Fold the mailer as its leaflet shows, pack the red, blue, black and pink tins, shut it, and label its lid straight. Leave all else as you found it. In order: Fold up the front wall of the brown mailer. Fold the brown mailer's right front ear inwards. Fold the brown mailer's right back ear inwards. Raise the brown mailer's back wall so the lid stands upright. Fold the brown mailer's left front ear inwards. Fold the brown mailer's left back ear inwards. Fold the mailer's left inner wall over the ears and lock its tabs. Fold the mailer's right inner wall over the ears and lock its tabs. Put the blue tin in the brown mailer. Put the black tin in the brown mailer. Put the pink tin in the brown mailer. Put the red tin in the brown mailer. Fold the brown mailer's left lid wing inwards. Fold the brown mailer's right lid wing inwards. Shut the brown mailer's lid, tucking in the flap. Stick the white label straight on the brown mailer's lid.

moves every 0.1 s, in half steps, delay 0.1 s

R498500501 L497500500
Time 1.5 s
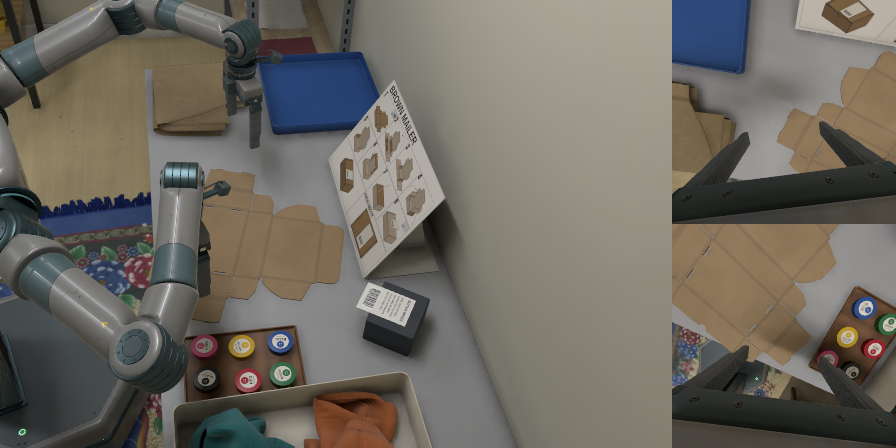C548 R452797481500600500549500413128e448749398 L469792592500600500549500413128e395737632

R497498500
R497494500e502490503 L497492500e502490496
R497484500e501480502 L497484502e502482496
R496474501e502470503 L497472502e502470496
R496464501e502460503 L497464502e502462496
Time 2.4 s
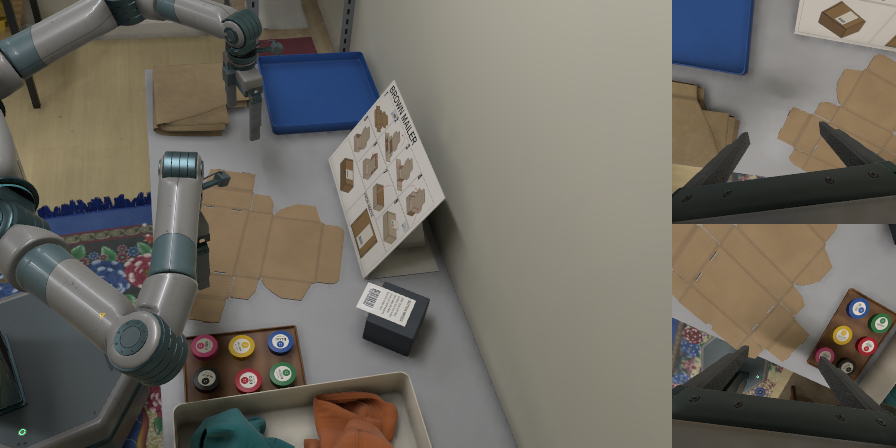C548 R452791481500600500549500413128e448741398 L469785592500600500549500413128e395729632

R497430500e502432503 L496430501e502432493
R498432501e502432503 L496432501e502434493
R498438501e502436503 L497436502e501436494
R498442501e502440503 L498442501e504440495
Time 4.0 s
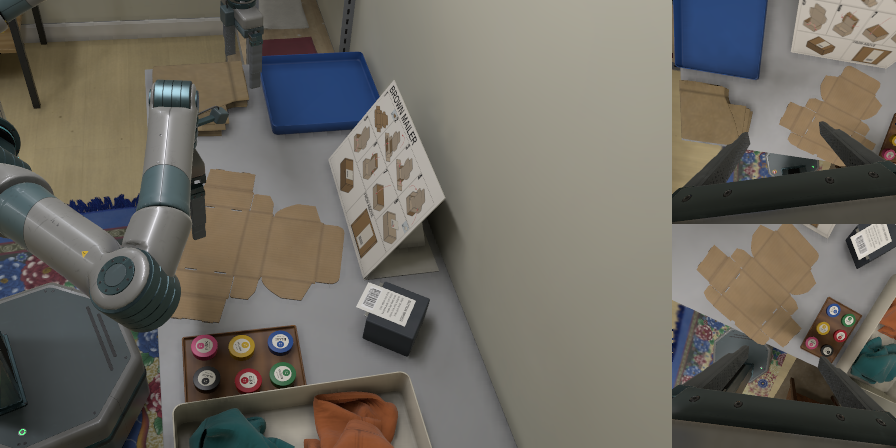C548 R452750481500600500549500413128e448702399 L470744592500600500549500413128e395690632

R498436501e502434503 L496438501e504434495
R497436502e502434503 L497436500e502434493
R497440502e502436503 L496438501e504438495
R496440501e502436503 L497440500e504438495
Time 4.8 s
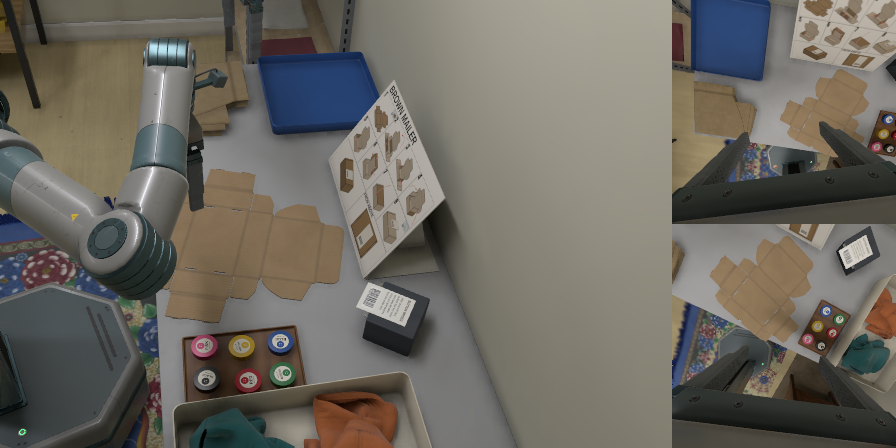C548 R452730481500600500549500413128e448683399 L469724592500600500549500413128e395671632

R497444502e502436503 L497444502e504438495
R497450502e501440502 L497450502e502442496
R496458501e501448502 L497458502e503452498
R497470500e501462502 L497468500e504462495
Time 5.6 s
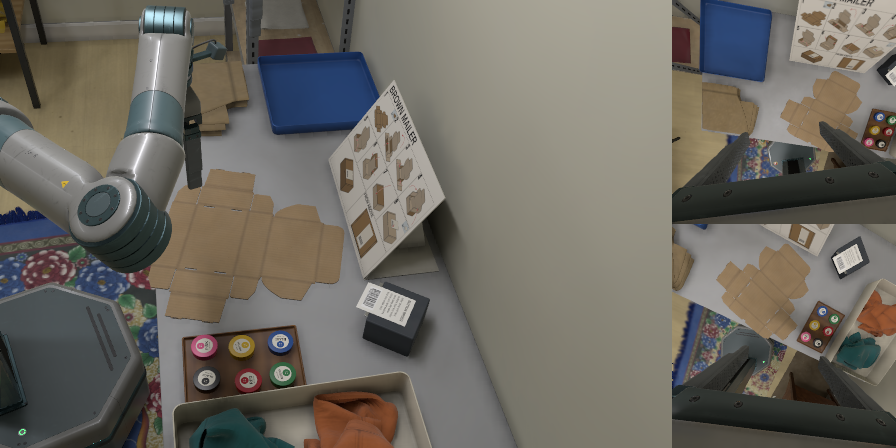C548 R452717481500600500549500413128e448669398 L470711592500600500549500413128e395656632

hold
B500501497
R496500501 B500504489
B500508476
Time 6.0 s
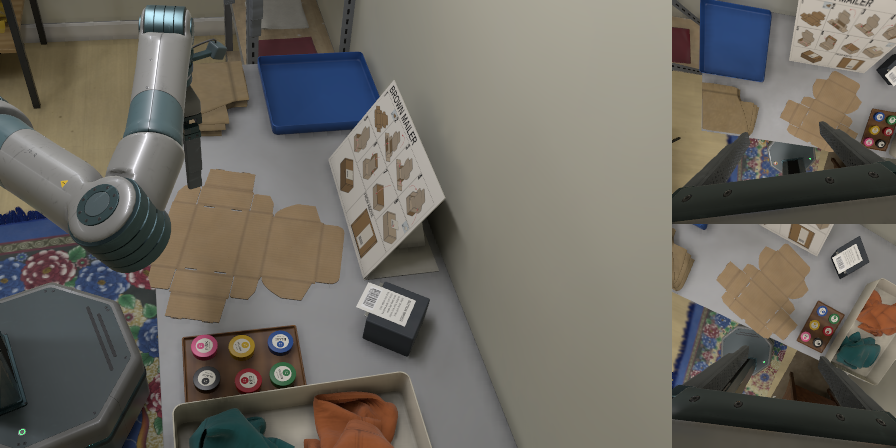C548 R452717480500600500548500412128e448668398 L470711591500600500549500413128e395656632

B501513462
B501517449
B501521439
B501523431
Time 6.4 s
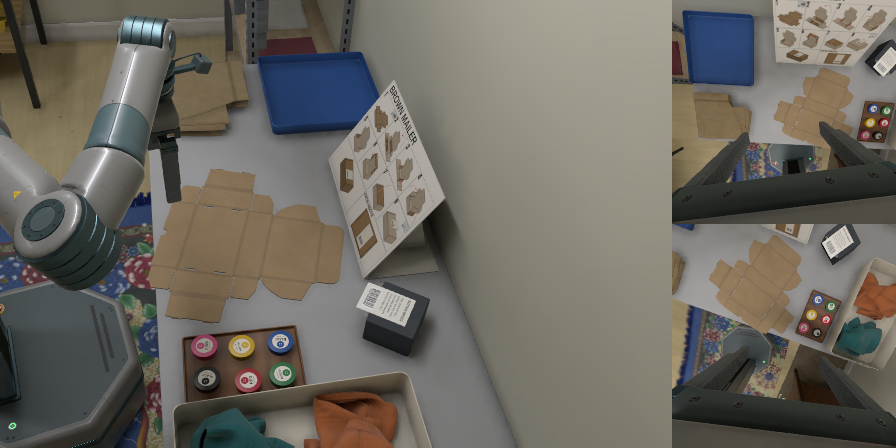C548 R444717471500600500537500407128e433668391 L476711578500600500538500407128e405656629

B502525425
R497500502 B502526422
B502526422
B502525425
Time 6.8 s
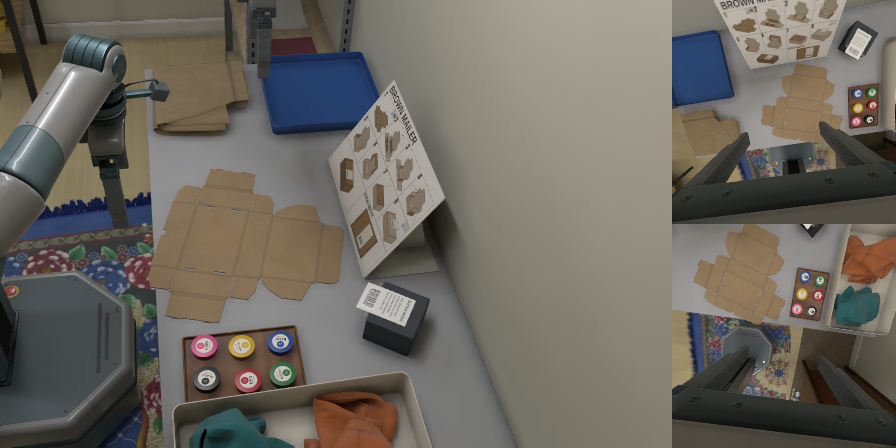C548 R428717456500600500516500401128e401668380 L482711554500600500517500401128e424656619

B502523430
B502521438
B501517448
B501513460
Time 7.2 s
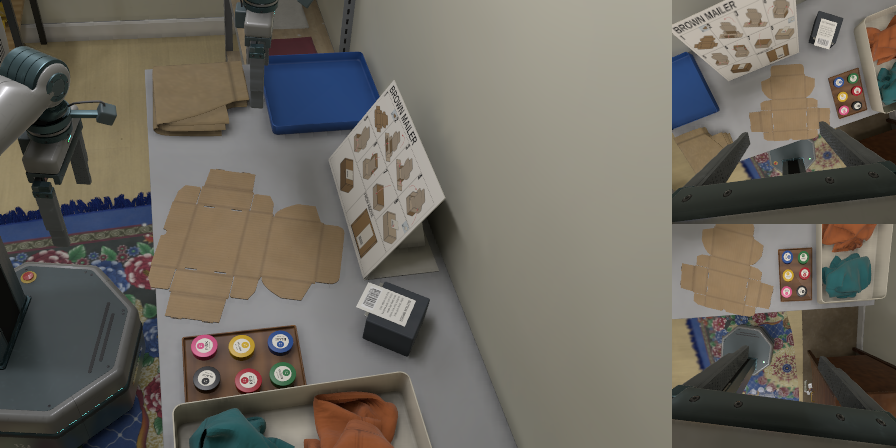C548 R412717445500600500497500400128e369668376 L484711531500600500497500400128e439656605

B500509473
B500505487
hold
hold
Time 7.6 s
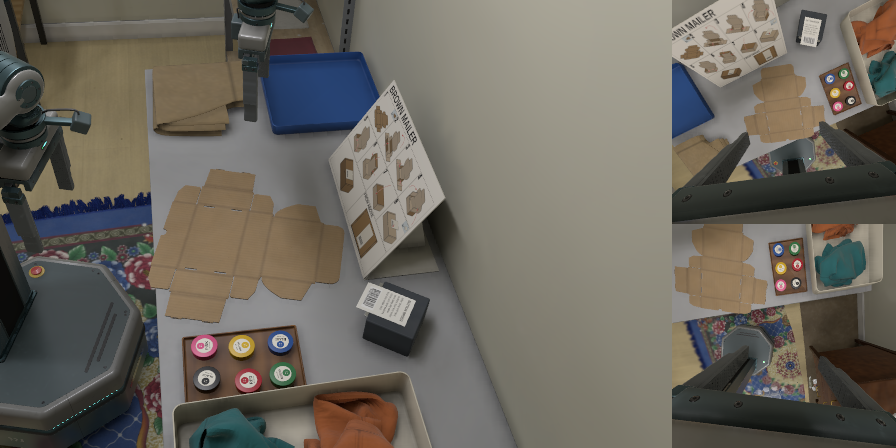C548 R405717443500600500490500400128e355668377 L483711523500600500491500400128e445656599

hold
hold
hold
R493504538515508504460 L492516513500500500460
R491508572530516507460 L489532523499500498460
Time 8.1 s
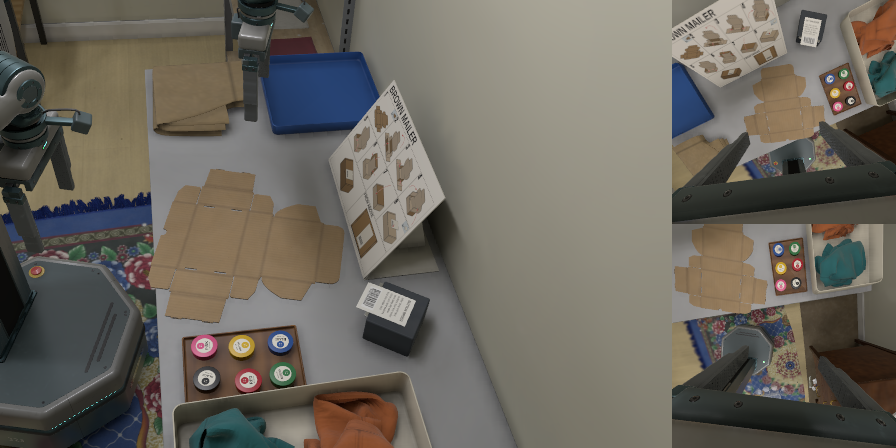C548 R406717443500600500490500400128e355668377 L483711523500600500491500400128e445656599

R489506603544524512460 L487546530499500498460
R490500617549528516460 L487550532499500498460
R490490624553534521460e510506500 L485552534499500498460
R492482628555538524460e511506502 L485552534500500497460
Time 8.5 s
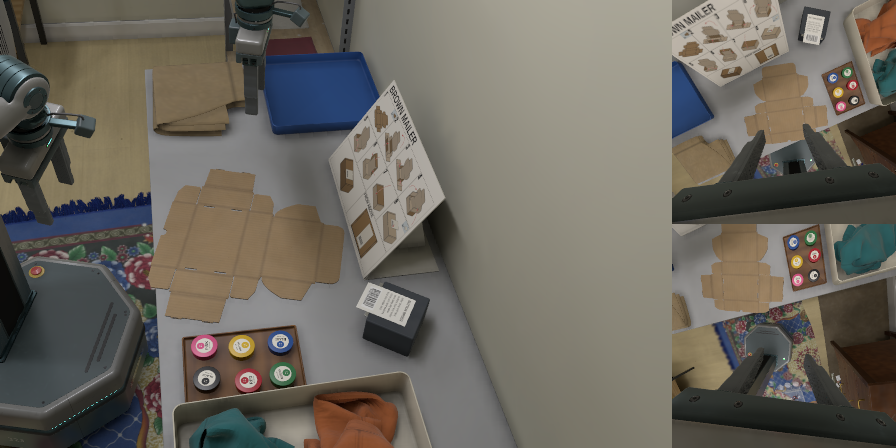C548 R404718455495598519480517404059e357670377 L482717527501600500491500400054e446659604

R495470628559542529460e507508500 L485552534500500497460
R500460627560544530481e508510501 L485552534499500498485
R507448624561546535500 L484550532500500500500
R515438621560548540500 L485550534
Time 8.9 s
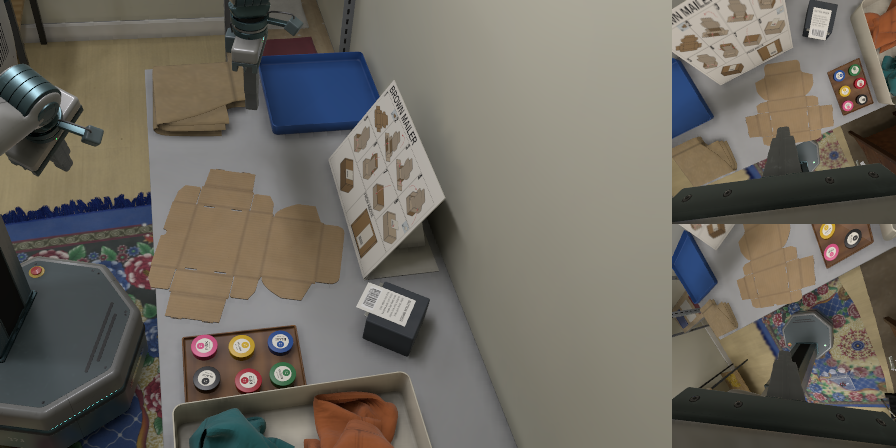C548 R404714474489587548457539419000e358671377 L480725532502600500491500400000e446663611

R526428615561552545500 L485550534500500500500
R535422608560554550500 L485552534499500498500
R547418600560556555500 L485552534e498518534
R558416589558556559500 L485552534500500497500
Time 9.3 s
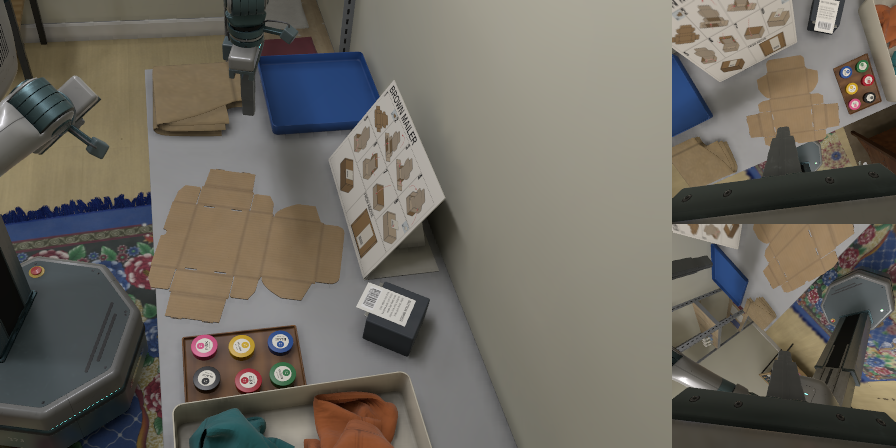C548 R407704492489565575429547448000e360673377 L478732536502600500491500400000e446667616

R572416576558558562500e522510506 L483552535
R584420567557558567500e524508505 L485552534
R598428555555558571500e526508505 L485552534499500498500
R609440543553558575500e534512509 L485552534
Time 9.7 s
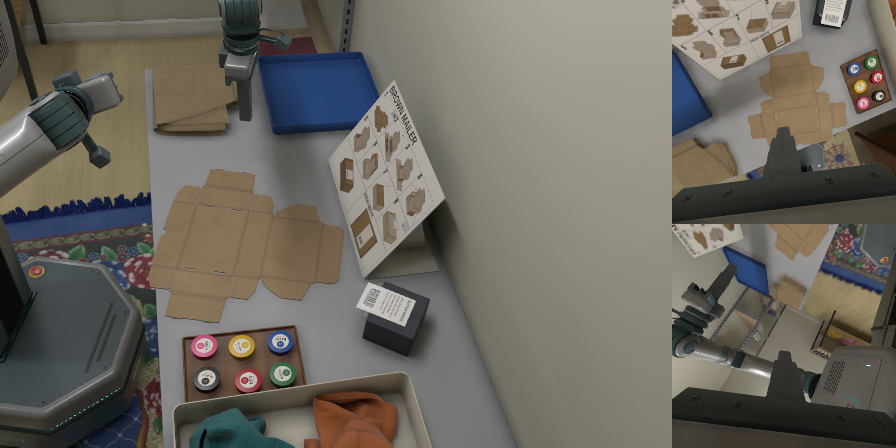C548 R417691505498537593406530486000e363675378 L476740541503600500491500400000e446670622

R618454532553558578500e534512509 L485550534499500498500
R625470522550558580500e538516511 L485552534
R630492511548558584500e542520513 L485552534500500497500
R632512504546558585500e548522517 L485550534
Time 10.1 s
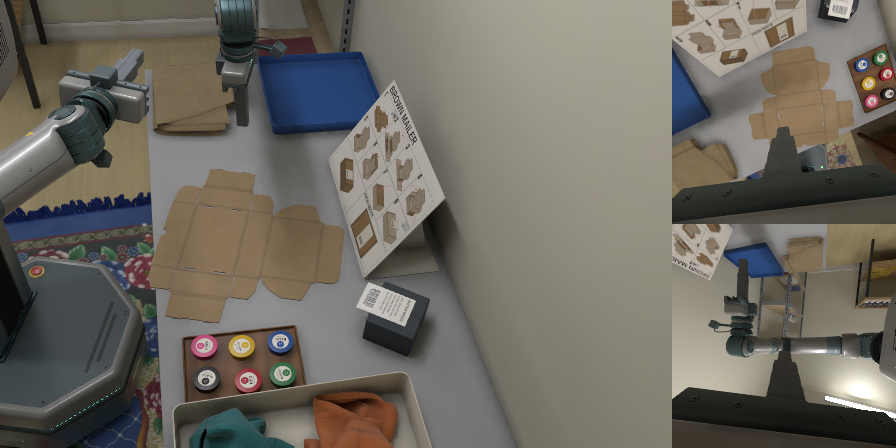C548 R434682511517513598403488519000e368677380 L474748546504600499491500400000e445675627

R630536498543558588500 L484550532
R626560496541558589500 L485552534499500498500
R618584492538556591500 L485552534
R608606492535556591500 L485552534499500498500
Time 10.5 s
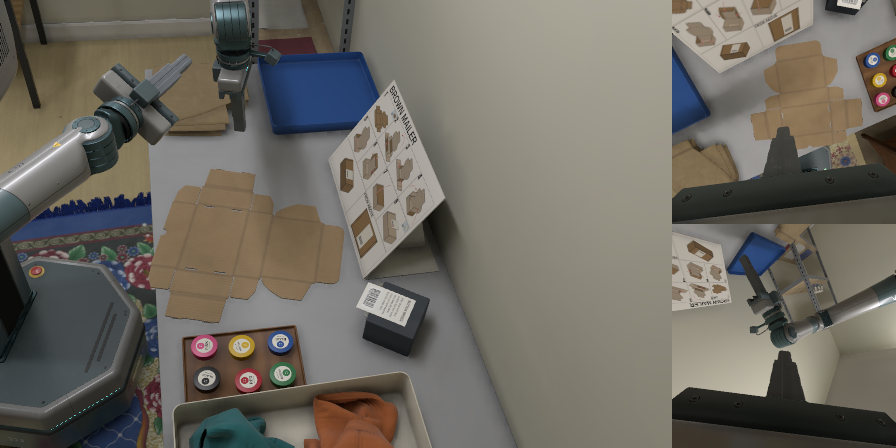C548 R455686511543505590429440537000e375680382 L472756551505600500491500400000e444679632

R594628490531556592500 L485552534
R578648492526556593500 L487550532500500497500
R557666493522554591500 L485552534
R536678495518554591500 L485552534
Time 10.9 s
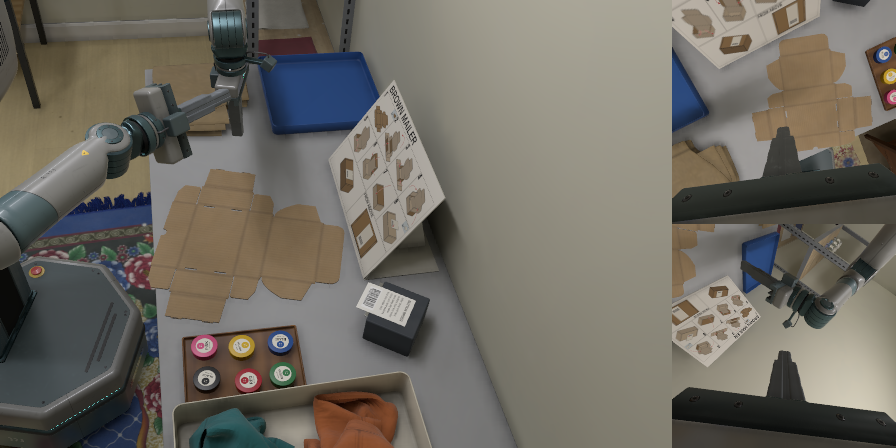C548 R471703509562516576479409537000e384684386 L470764556506600499491500400000e443683637

R513688498514552589500 L485552534499500498500
R492692499508552588500 L485552534499500498500
R468694501503550585500 L487552532
R447692502496548582500 L485552531500500497500
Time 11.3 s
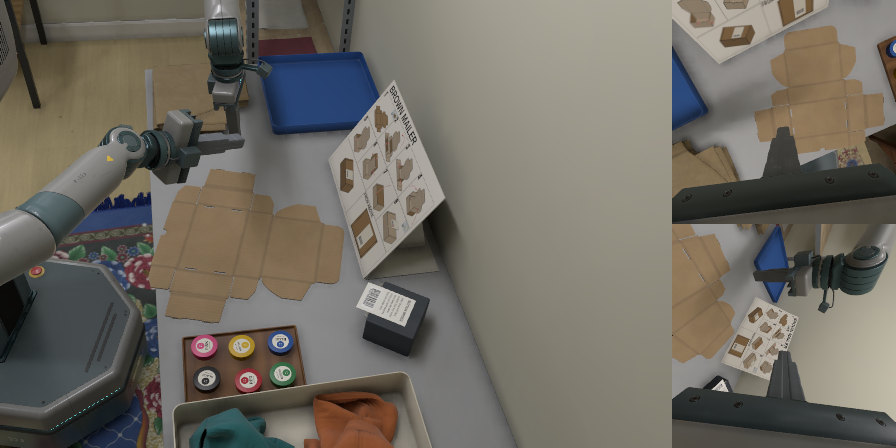C548 R476731509568542560533409526000e394690393 L468772561507600499491500400000e441688642

R427686502492546580500 L485552531500500497500
R408678501490544577500 L485550531e490518520
R393666500485542574500e564526562 L484550532499500498500
R380652497480538570500e561522562 L484550532
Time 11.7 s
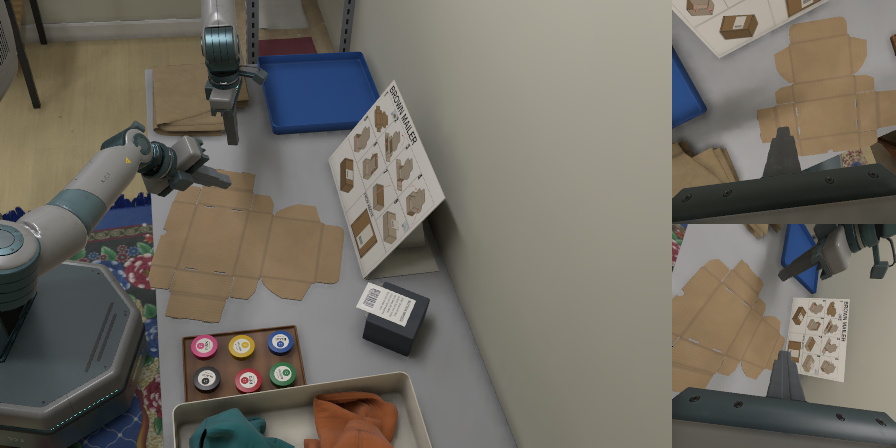C548 R467760509556571543574434514000e404696401 L466780565508600499491500400000e439693645

R372636495476534565500e560522568 L484552532499500498500
R365622493472532563500e557522567 L487552532
R361604491471528559500e553522568 L487552532500500497500
R360590486469526555500 L485552531
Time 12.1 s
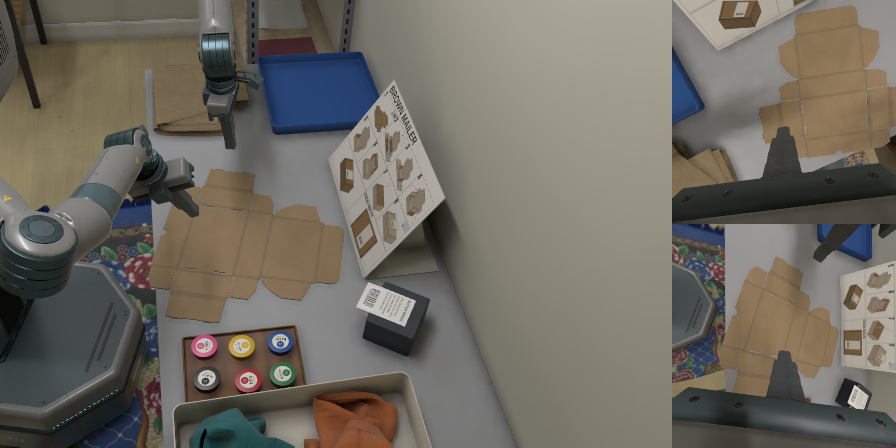C548 R448783508533591525594465503000e412701410 L464788570509600499491500400000e437696649

R361574484468522551500 L484552529500500497500
R372558482468518544500 L484550529
R408538486477512532500 L489536523
R446520490
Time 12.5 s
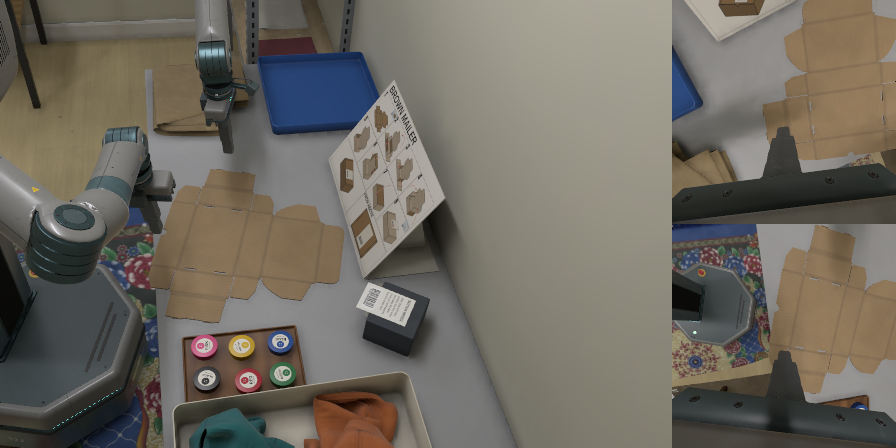C548 R427796506508599507599492493000e419705420 L462796575510599499491500400000e434701653

hold
hold
R497502500498500501500
hold
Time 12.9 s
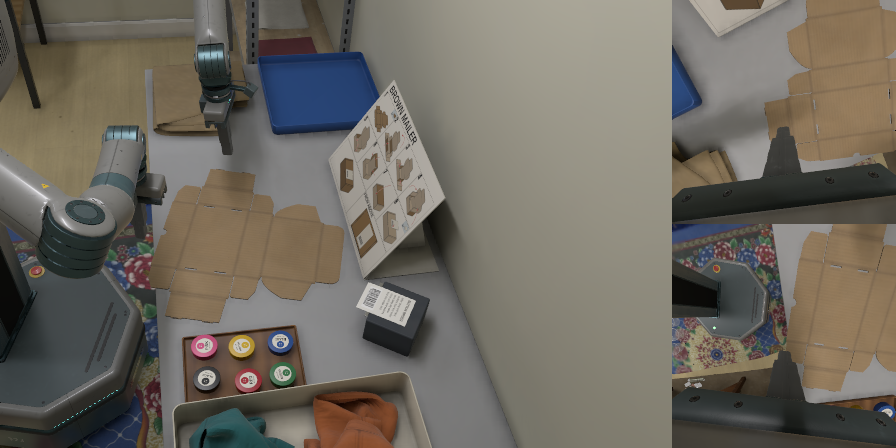C548 R421798505500600500600500491000e421707423 L461798577510599499491500400000e434702654

hold
hold
hold
R496502498
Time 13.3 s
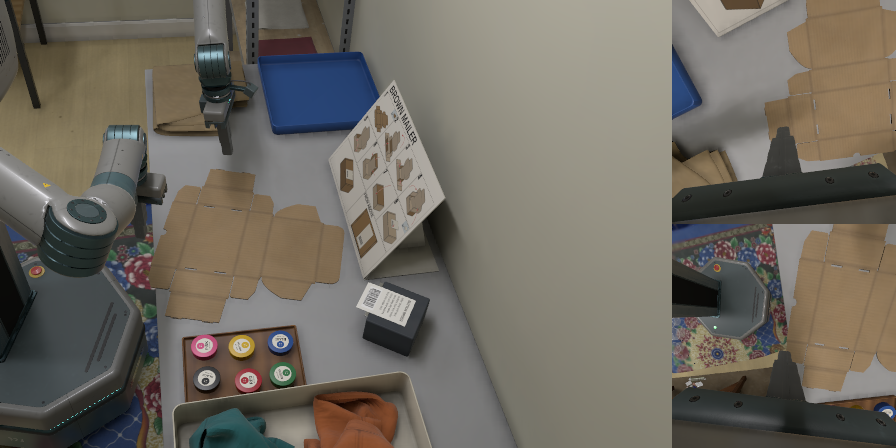C548 R421798505500600500600500491000e421707424 L461798577510599499491500400000e434702654

R496504498 L496502498
hold
hold
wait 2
R533518511500500500540 L500516513503500500500
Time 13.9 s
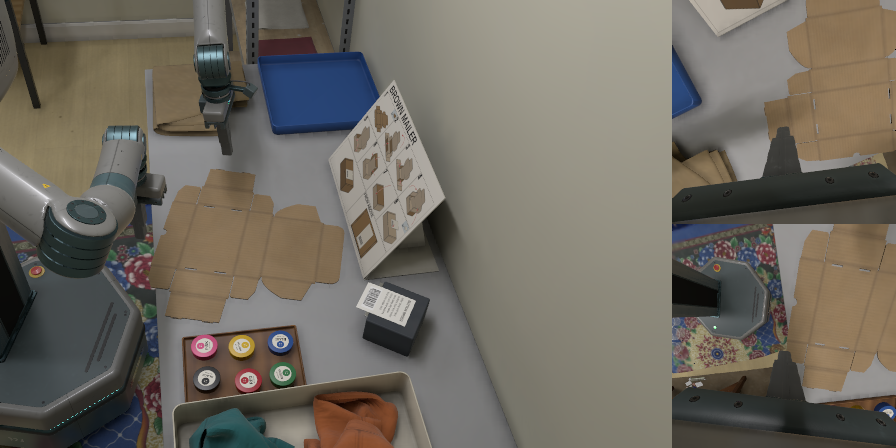C548 R421798505500600500600500491000e421707424 L461798577510599499491500400000e434702654

R567534523500500500540 L501532529505500504500
R597550533500500500540 L504546542508500507500
R607554537500500500540e528514554 L505550546509500508500
R610556538502500499540e528516561 L505552546509500508500
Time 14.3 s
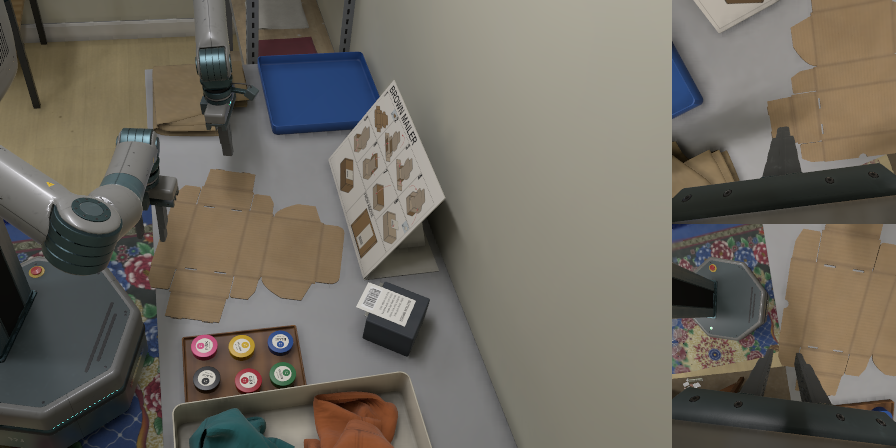C548 R426801506500600500600500491040e423709427 L461801579509600501491501400000e433704654

R609556536 L505552546510500507500
R608560535 L505552546510500507500
R601564532500500497500 L502552543510498507500
R575576524 L502554536e503514490
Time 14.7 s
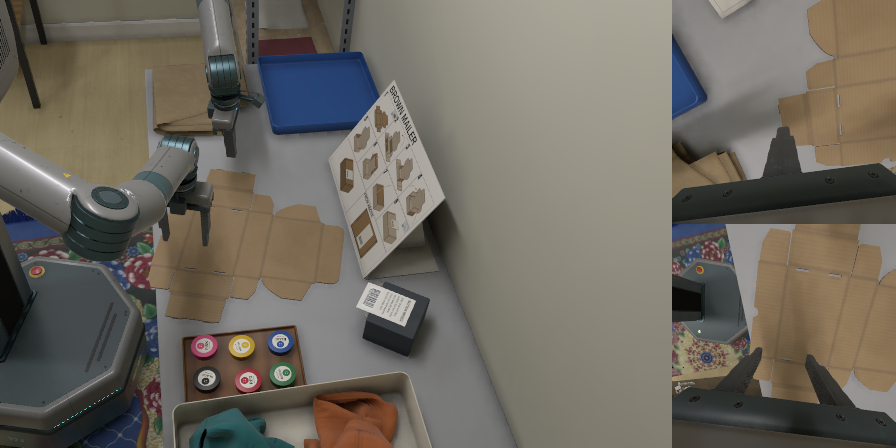C548 R446811513499600500600501491080e427712437 L463810587504600506490506401000e432707655

R546584515 L500556527505500504500e503518488
R520580507 L500558517504500502500
R506570501 L498556507
R500546500 L498540501
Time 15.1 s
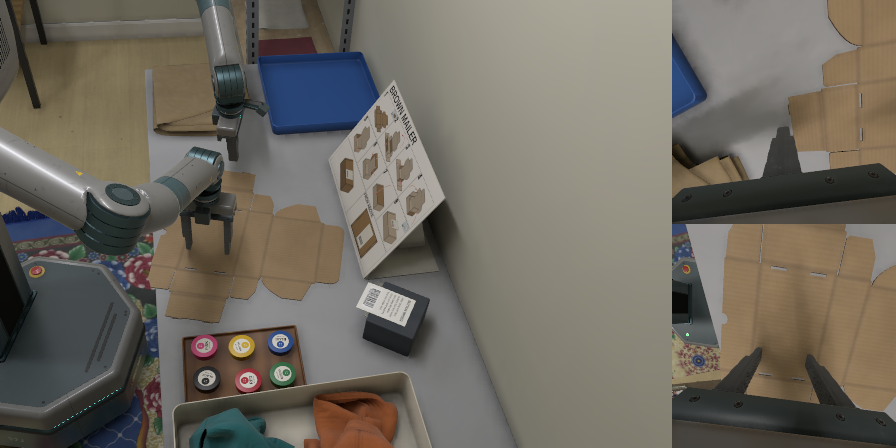C548 R455821516499600500600501491080e428719445 L463817592501600509491509401000e432710653

hold
hold
L500506500
hold
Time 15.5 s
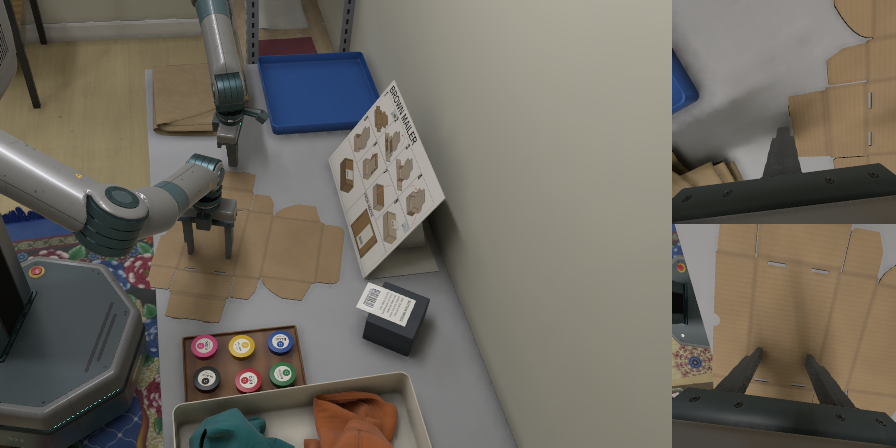C548 R456826517500600500600500491080e427722446 L463823592501599510491510401000e432713652

hold
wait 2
R498522497 L502508499
R498526497 L503516500
L503520500
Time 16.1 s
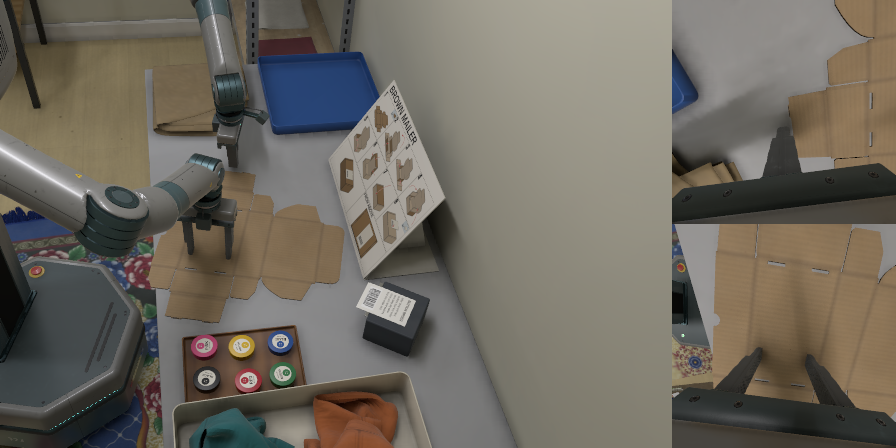C548 R456826517500600500600500491080e427722446 L463824593501599510491510401000e432714652

L502520496
L501516492
L499512486
L499506481
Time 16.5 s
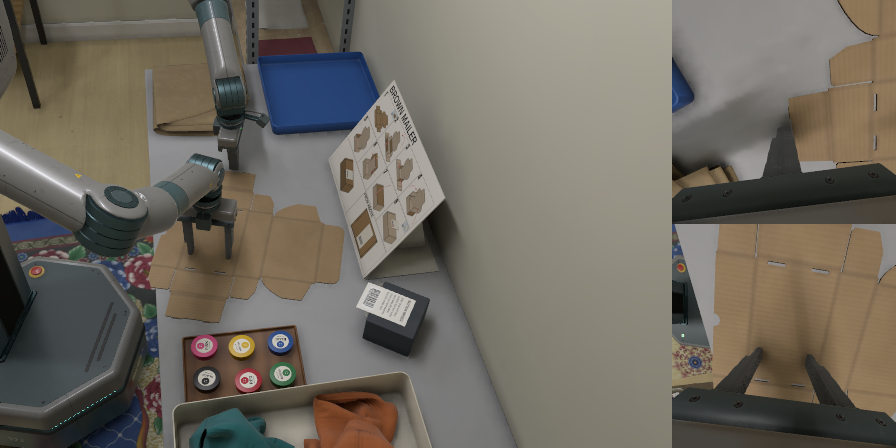C548 R456826517500600500600500491080e427722446 L463826592501599510491510401000e433715651

L498504477
L499500481
L499496486
hold
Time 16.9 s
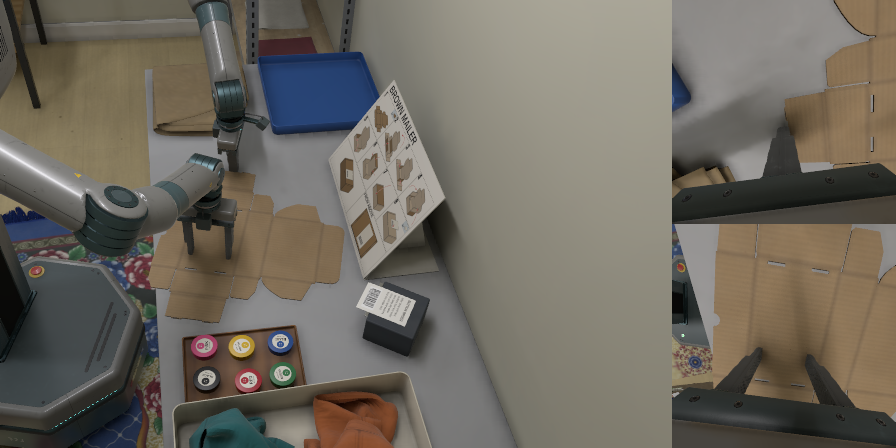C548 R456826517500600500600500491080e427722446 L463826591501599511491511401000e433716649

L499496488
hold
hold
hold
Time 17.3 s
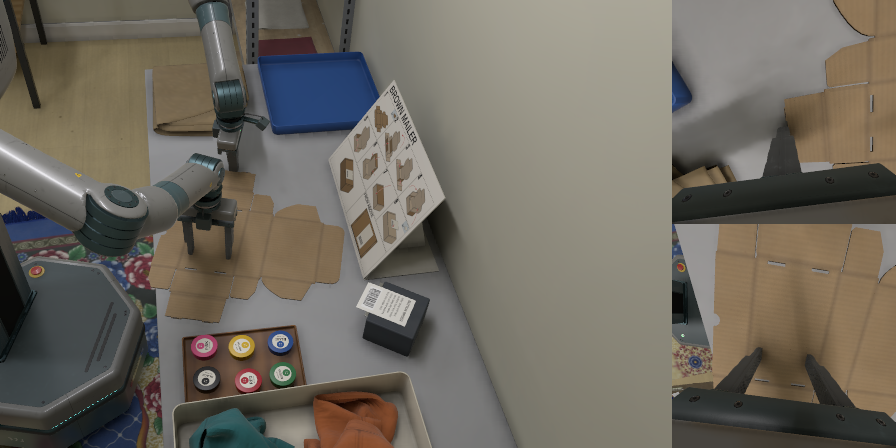C548 R456826517500600500600500491080e427722446 L463826591501599512491512401000e433716649

L498490487
L498480487
L497466482
L498456477
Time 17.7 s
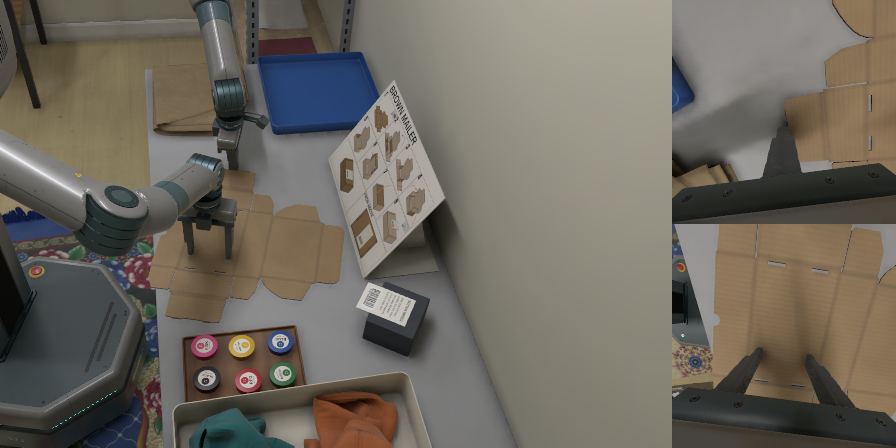C548 R456826517500600500600500491080e427722446 L463824591501599512491512401000e434715649

L497452470494502499500e508466501
L495452464493500500500
L496458461490500500500
L496464461488500501500
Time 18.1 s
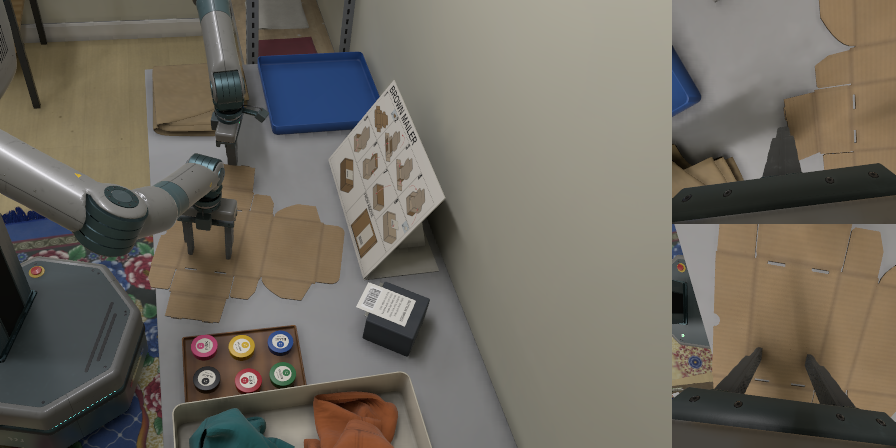C548 R456826517500600500600500491080e427722446 L463817588501599510491511401000e434711649

L497464472484500502500
R496522498 L498464484481500501500
R493498498 L501466474484500495500
R480472497 L502474456488500487500
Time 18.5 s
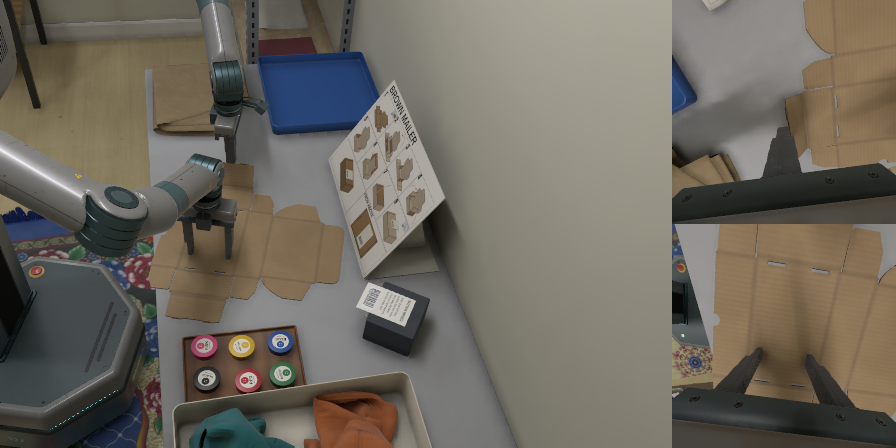C548 R456826517500600500600500491080e427722446 L462811584501600503491503400000e434708652

R446454490e499464466 L503480433493500480500
R409446485500500500460e493462450 L499486418495500476540
R389460481501500504460e487474450 L498496400498500474540
R384482481502500509460e483492458 L499510384498500474540
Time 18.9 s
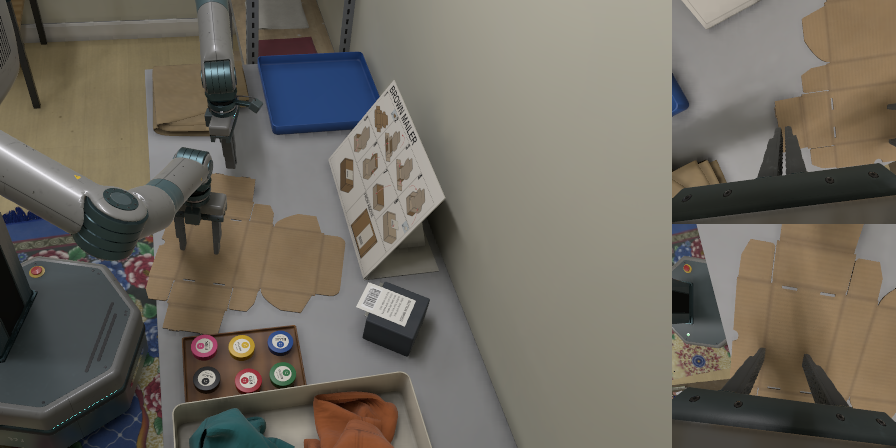C548 R450821516500600500600500491069e427719442 L463808576509600499491500400006e434708651

R392496483501500512460e484500465 L498524367498500474540
R398504483501500514500 L499532361497500475540
R398506483501500514500 L498536357497500475533e530548376
R402510485501500514500 L498540362497500475500e522552375
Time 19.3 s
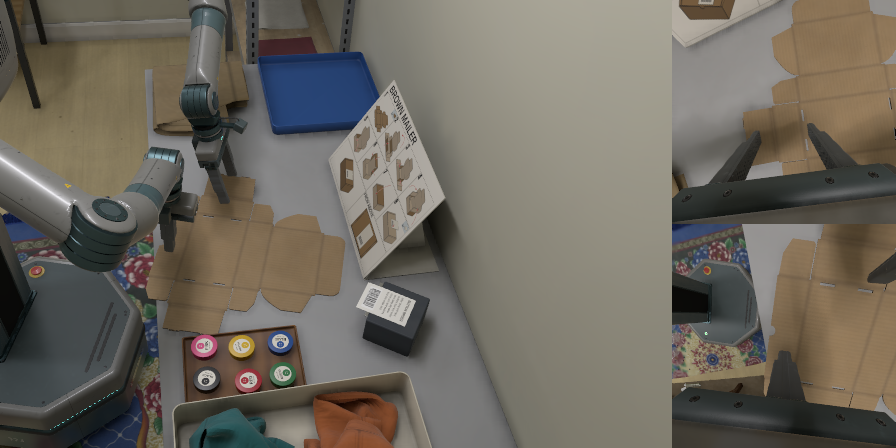C548 R431819513495600500599505491000e424718436 L464811555524597498491500400100e440714636

R417526489501500512500 L499558388497500480500e509558391
R441544491502500509500 L500578423e496562418
R468548494 L503584458498500491500e489558448
R487540500 L501576482e489544471
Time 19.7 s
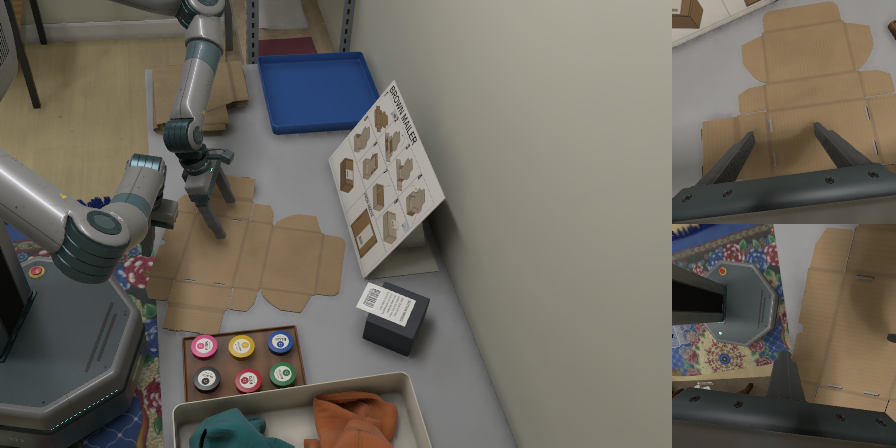C548 R419823511489599501599511491000e422722433 L464820538533594497491500400108e442723619

R503526500 L501552494e490528487
R510514500
R516510498
R520506497
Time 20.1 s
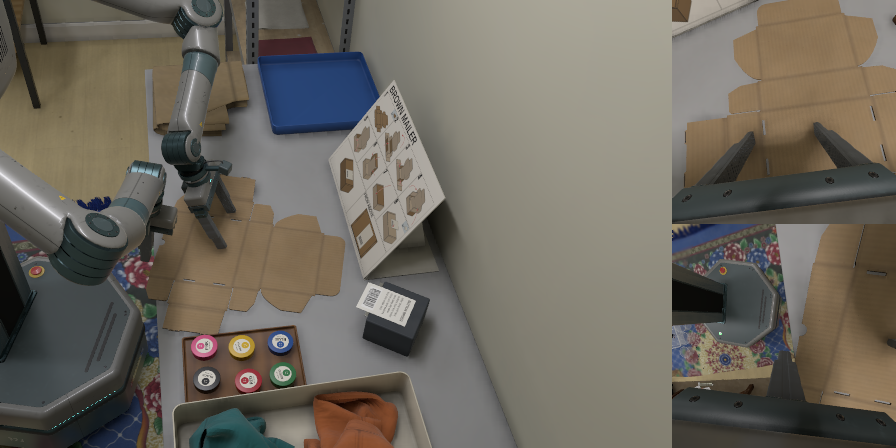C548 R419826511488599501599512491000e421725433 L464825536535594497491500400108e441728615

R516500498 L498526501
R510494500
hold
hold
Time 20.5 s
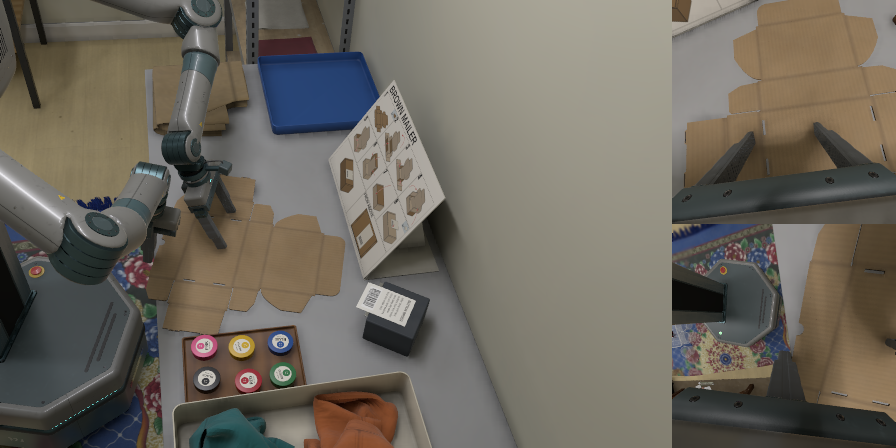C548 R420827510487599501599513491000e421725434 L464825536535594497491500400108e441728615

hold
hold
R495494494
R478496484
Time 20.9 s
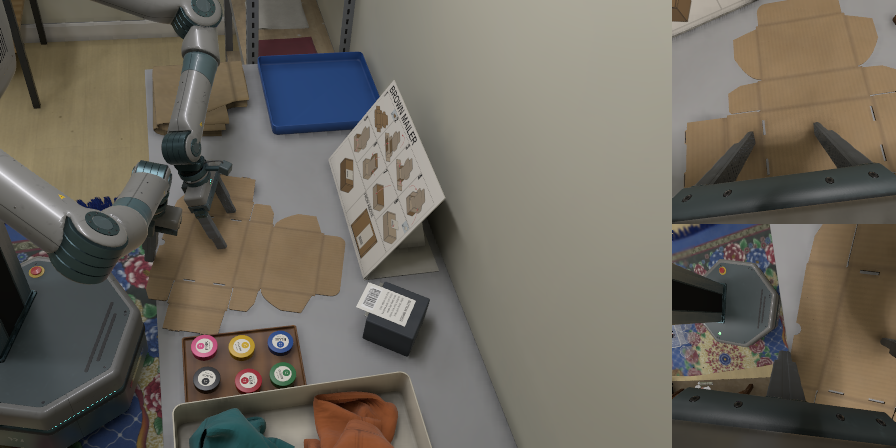C548 R421826510488599501599512491000e421724434 L464825536535594497491500400108e441728615

R477498462
R485500446
R496506451
R502510469
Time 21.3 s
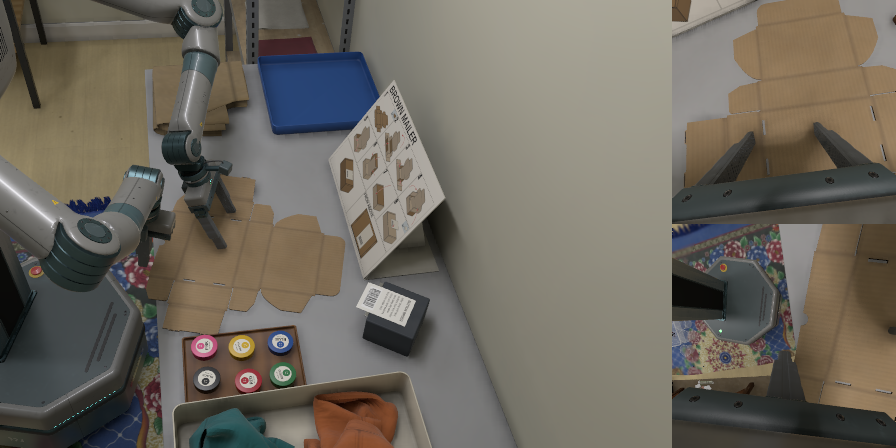C548 R418825505488599501599512491000e419724429 L464825536535594497491500400108e441728615

R509512486
R514510495
R518508497
R518504497
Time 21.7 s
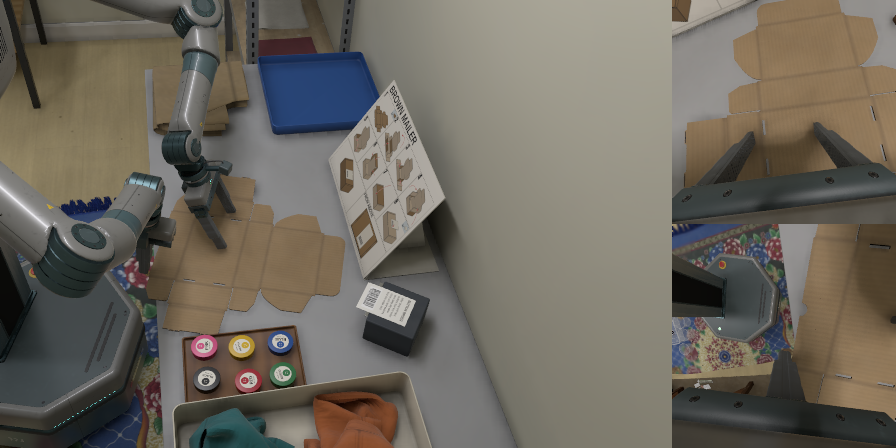C548 R420827502488599501599512491000e417723426 L464825536535594497491500400108e441728615

R513498498
R509494498
R509494498
hold
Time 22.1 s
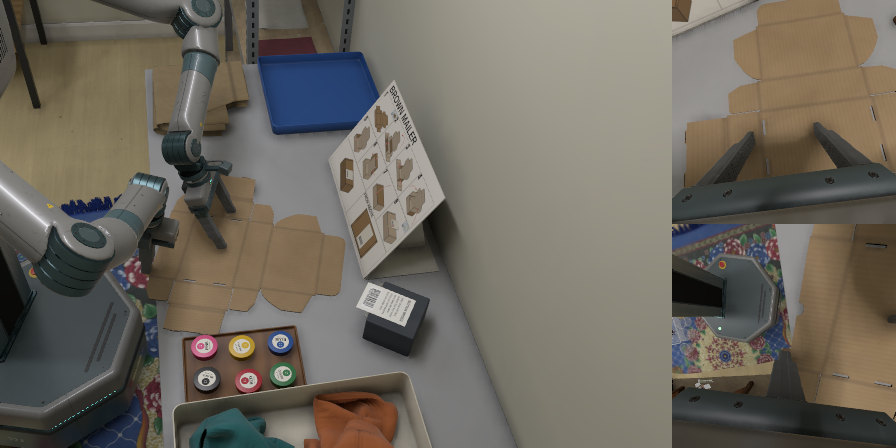C548 R421826502488599501599513490000e417723426 L464825536535594497491500400108e441728615

hold
hold
R507490500 L497530500
R510480497 L497534500
R515464496
